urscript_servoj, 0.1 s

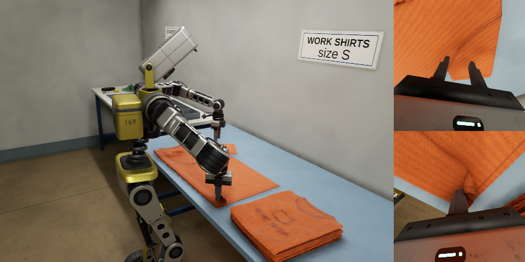R joints 47 76 -84 132 -123 72 3, 262 -277 24, 0 0 -100, 86 -51 0, 0. L joints 83 43 -99 87 86 -76 3, 492 224 87, 0 0 -100, 68 73 0, 45. Torso joints 442. Base. Camera -236 -1246 724, 35 87 -34, 93 -37 2
servoj([0.8170, 1.3223, -1.4639, 2.3109, -2.1477, 1.2505, 0.0446]) # right
rq_move(255) # right
servoj([1.4554, 0.7444, -1.7316, 1.5194, 1.4948, -1.3226, 0.0440]) # left
rq_move(150) # left
set_torso([0.442])
set_base([0.000, 0.000, 0.0000])

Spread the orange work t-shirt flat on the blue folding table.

servoj([0.8292, 1.3211, -1.4515, 2.2707, -2.1135, 1.2445, -0.0021]) # right
rq_move(249) # right
servoj([1.4600, 0.7293, -1.7267, 1.4816, 1.5017, -1.3326, -0.0192]) # left
